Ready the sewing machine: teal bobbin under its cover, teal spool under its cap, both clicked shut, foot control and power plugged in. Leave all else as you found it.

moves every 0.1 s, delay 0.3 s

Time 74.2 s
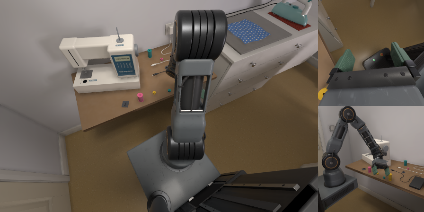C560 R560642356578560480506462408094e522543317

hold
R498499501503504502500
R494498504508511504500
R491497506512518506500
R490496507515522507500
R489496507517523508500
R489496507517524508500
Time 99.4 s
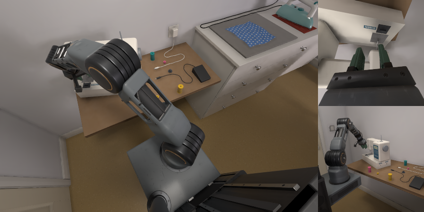C560 R406629374492590542411512456038e477555309

R536466503499483494500
R541468507499484495500
R545472511499487497500
R546476514498489498500
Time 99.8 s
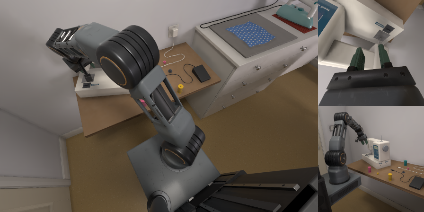C560 R418614373490592539427520434038e488546305

R547481518498492500500
R547485521498495501500
R548488524498496501500
R548491525498497502500
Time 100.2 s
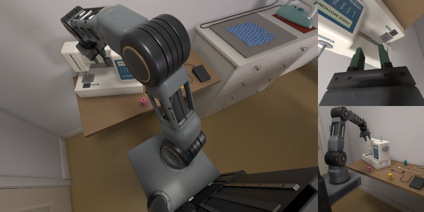C559 R436602377487593535443522421038e501539301

R548494526498499502500
R548496527498500503500
R546501529498502503500
R544507531498504503500
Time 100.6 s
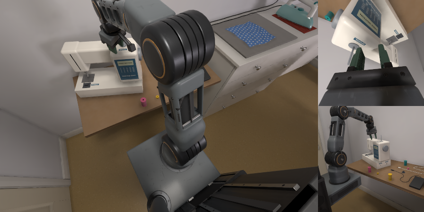C560 R457597386482594531448518417038e510537300

R540513534499507502500
R536520535499510503500
R530528536498514503500
R524534535498516503500
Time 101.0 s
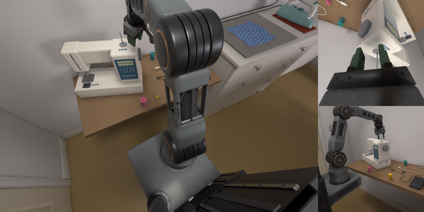C559 R477597398479594528445513417038e514538304

R517539534499518502500
R512542532499519502500
R506543530499519502500
R503544528499519502500
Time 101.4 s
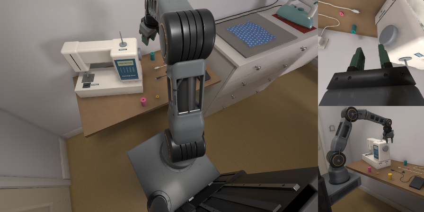C560 R489606411480593529433508427038e515543317

R501544526499520502500
R500544526499520501500
R500542525499518501500
R500539524500517502500
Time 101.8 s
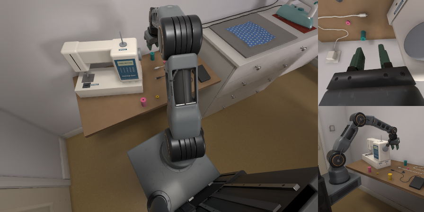C560 R494626426485594532414504450038e514552330

R500531518500514501500
R499520512500509501500
R498509506
R499503502500501500500
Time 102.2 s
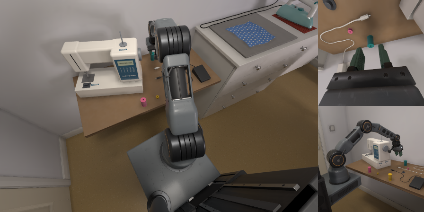C560 R495644436492594534403501475038e511565342

hold
hold
hold
hold
